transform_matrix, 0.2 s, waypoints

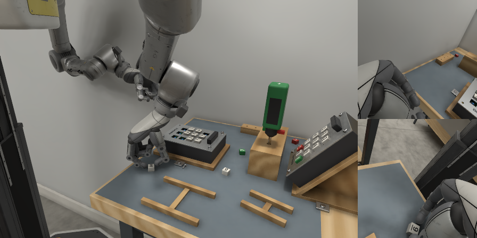R 376 -203 892, 16 -2 -99, -98 15 -16, 9, tips 17 33 122, 18 69 124, 7 47 80, -11 43 71. L 395 81 980, 21 -69 -69, -92 -38 9, 3, tips 17 -36 122, 18 -65 124, 7 -47 81, -11 -44 71. Base. Camera 361 -742 1230, 15 92 -36, 99 -16 1
right matrix: -0.149 -0.976 0.158 0.376 -0.989 0.147 -0.025 -0.203 0.001 -0.160 -0.987 0.892; gripper: 0.009; thumb: 0.017 0.033 0.122; index: 0.018 0.069 0.124; middle: 0.007 0.047 0.080; ring: -0.011 0.043 0.071
left matrix: 0.323 -0.922 0.215 0.395 -0.614 -0.377 -0.694 0.081 0.720 0.092 -0.688 0.980; gripper: 0.003; thumb: 0.017 -0.036 0.122; index: 0.018 -0.065 0.124; middle: 0.007 -0.047 0.081; ring: -0.011 -0.044 0.071
base: 0.000 0.000 0.000

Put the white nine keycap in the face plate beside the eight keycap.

right matrix: -0.154 -0.975 0.158 0.376 -0.988 0.152 -0.026 -0.203 0.001 -0.160 -0.987 0.894; gripper: 0.000; thumb: 0.018 0.042 0.121; index: 0.020 0.059 0.122; middle: 0.007 0.047 0.077; ring: -0.011 0.043 0.068
left matrix: 0.320 -0.922 0.218 0.395 -0.615 -0.377 -0.693 0.081 0.721 0.088 -0.687 0.980; gripper: 0.004; index: 0.019 -0.065 0.123; ring: -0.010 -0.044 0.072
base: 0.001 -0.001 0.000
